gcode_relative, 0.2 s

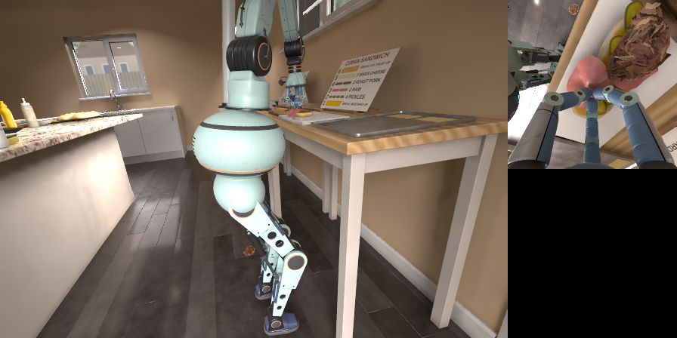R 238 250 943, 3 1 -100, 100 0 3, 3, tips 0 -10 145, 9 4 145, -8 4 145. Base. Camera -184 -825 1028, 16 93 -32, 98 -20 -9

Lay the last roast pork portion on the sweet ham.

G91 G1 X9.4 Y-3.3 Z7.1 A0.1 B1.0 C0.0 S0.0
